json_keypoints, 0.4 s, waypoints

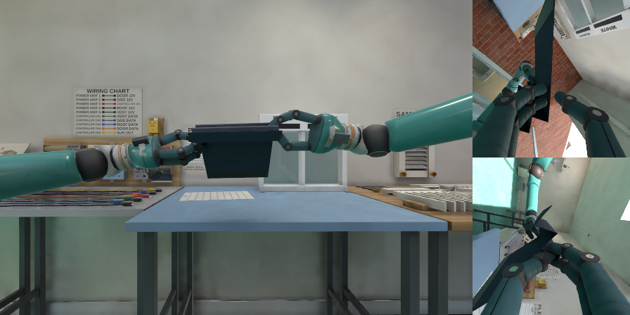R 591 -85 1047, -1 99 12, -27 -12 96, 0, tips 0 -2 144, 12 4 145, -12 3 146. L 627 96 1020, 20 -95 24, 69 31 66, 11, tips 0 14 146, 12 -15 147, -12 -14 147. Base. Head 0 0. Camera 185 0 981, 100 0 0, 0 -100 0
{"right": {"points": [591.7, -204.6, 1032.4, 593.7, -84.3, 1037.0, 588.3, -86.6, 1056.1], "thumb": [0.0, -1.7, 143.8], "index": [11.5, 3.8, 144.9], "middle": [-11.5, 2.9, 145.9]}, "left": {"points": [602.1, 210.1, 991.5, 637.4, 101.0, 1030.2, 616.0, 91.3, 1009.8], "thumb": [0.0, 13.7, 145.8], "index": [11.5, -15.2, 146.7], "middle": [-11.5, -13.7, 146.9]}, "base": [0.0, 0.0, 0.000], "head": [-0.001, 0.001]}

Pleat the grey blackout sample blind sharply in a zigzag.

{"right": {"points": [591.9, -204.6, 1031.6, 593.9, -84.3, 1036.0, 588.4, -86.7, 1055.6], "thumb": [0.0, 17.9, 132.1], "index": [11.5, -9.5, 138.3], "middle": [-11.5, -16.0, 134.9]}, "left": {"points": [602.3, 206.7, 991.5, 633.5, 95.8, 1026.4, 619.9, 89.6, 1013.2], "thumb": [0.0, 5.1, 145.9], "index": [11.5, -7.4, 146.8], "middle": [-11.5, -4.4, 147.0]}, "base": [0.1, 0.0, 0.000]}
